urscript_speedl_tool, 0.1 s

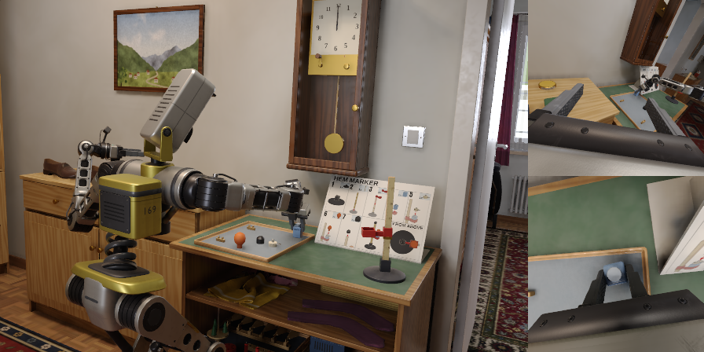R 165 523 1893, 18 89 41, 92 0 -40, 33. L -504 244 1931, 93 7 36, 36 -4 -93, 110. Base. Camera 570, 1 16 99, 100 -4 0

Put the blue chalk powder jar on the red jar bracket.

speedl(in_tool([0.030, 0.000, -0.061, 0.00, 0.00, 0.00]), a=5) # right
rq_move(201) # right
speedl(in_tool([0.000, 0.000, 0.000, 0.00, 0.00, 0.00]), a=5) # left
rq_move(0) # left
set_base([0.000, 0.000, 0.00])
